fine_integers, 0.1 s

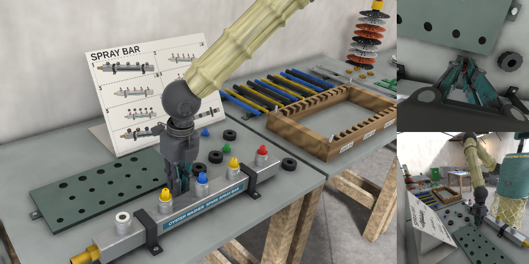R 734 -10 31, 0 0 -100, -27 -96 0, 11. Base. Camera 273 530 613, 52 -68 -52, -77 -63 6
73416,-1046,3065,31119,-4267,-50,1145,0,0,0

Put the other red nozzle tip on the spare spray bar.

73396,-974,3840,31125,-4258,-31,842,2,0,-1
